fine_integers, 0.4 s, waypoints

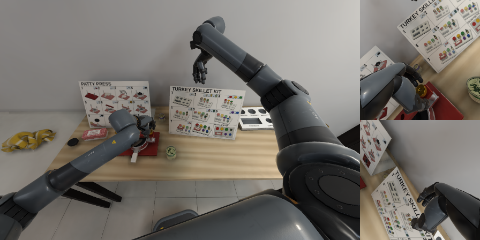R 652 -277 316, -41 -3 -91, 91 6 -41, 43, tips 17 18 124, 26 78 125, 6 78 124, -13 40 67. L 537 33 129, 0 -2 -100, -87 49 -1, 43, tips 17 -17 123, 26 -77 125, 6 -77 125, -13 -41 66. Base. Camera 126 -21 645, 65 -18 -74, -27 -96 0
65247,-27705,31598,-19298,-20581,4500,4285,1683,1849,12364,2636,7784,12461,560,7784,12422,-1310,4013,6665,53749,3327,12924,15740,-27025,225,4335,1702,-1675,12339,2624,-7659,12462,560,-7659,12461,-1315,-4063,6641,0,0,0

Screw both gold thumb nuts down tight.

62719,-20965,31034,-14253,-25837,4409,4432,1679,1599,12364,2656,7690,12460,560,7756,12424,-1334,4057,6650,53756,3311,12923,15745,-27029,223,4375,1710,-1640,12340,2579,-7675,12458,560,-7670,12456,-1336,-4076,6591,1,0,3
